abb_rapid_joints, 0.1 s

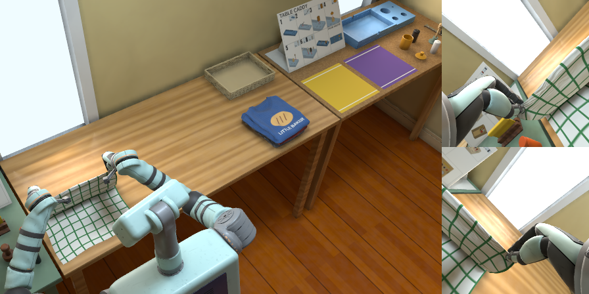R joints 60 17 -19 101 48 -118 76, 614 -84 160, 21 2 -98, 98 0 21, 0, tips 11 31 105, 15 42 105, 4 41 106. L joints 57 37 -21 106 60 -111 77, 612 178 160, 21 0 -98, -98 0 -21, 0, tips 12 -32 105, 17 -43 106, 2 -39 106. Torso joints 190. Base. Camera -470 310 1491, 52 -44 -73, -59 -80 6
T_ROB_R: MoveAbsJ [60.1,16.9,-19.3,100.5,48.0,-118.2,75.7], vmax, fine, tool0;
T_ROB_R: g_MoveTo 0.0;
T_ROB_R: Set_thumb [11.4,31.1,105.4];
T_ROB_R: Set_index [14.6,41.7,105.1];
T_ROB_R: Set_middle [3.5,41.1,106.0];
T_ROB_L: MoveAbsJ [56.9,37.0,-21.3,106.4,60.2,-111.1,76.6], vmax, fine, tool0;
T_ROB_L: g_MoveTo 0.0;
T_ROB_L: Set_thumb [12.1,-31.9,104.9];
T_ROB_L: Set_index [16.9,-43.3,105.8];
T_ROB_L: Set_middle [2.0,-38.7,105.7];
Set_torso [189.8];
Set_base [0.0,0.0,0.0];

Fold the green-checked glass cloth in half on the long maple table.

T_ROB_R: MoveAbsJ [60.4,17.2,-19.5,99.1,47.7,-116.7,75.0], vmax, fine, tool0;
T_ROB_R: g_MoveTo 0.5;
T_ROB_R: Set_thumb [13.8,49.8,98.5];
T_ROB_R: Set_index [16.0,29.9,100.4];
T_ROB_R: Set_middle [4.0,35.0,102.9];
T_ROB_L: MoveAbsJ [57.2,36.8,-21.5,105.0,59.7,-110.0,75.7], vmax, fine, tool0;
T_ROB_L: Set_thumb [14.4,-48.8,98.5];
T_ROB_L: Set_index [16.3,-30.7,100.7];
T_ROB_L: Set_middle [3.7,-33.6,103.0];
Set_base [-19.9,0.0,0.0];
